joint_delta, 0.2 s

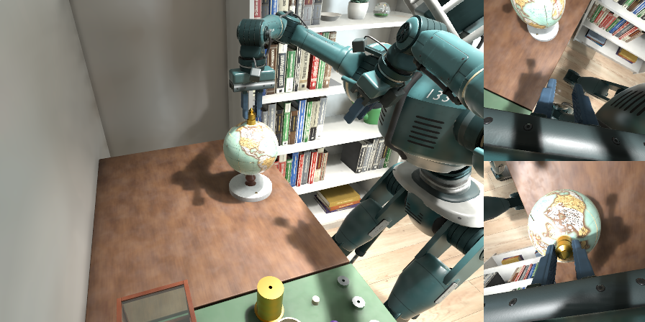R joints 122 53 -104 108 -69 95 -35, 418 -240 260, 0 0 -100, 100 -4 0, 24. L joints 115 28 -72 131 -70 72 36, 247 -27 318, 12 -46 -88, -97 -26 1, 26. Torso joints 317. Base. Camera 704 518 616, -27 -80 -53, -95 32 -1

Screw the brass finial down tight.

R521499474501510485809476 L501500501499501501500500 B500500500
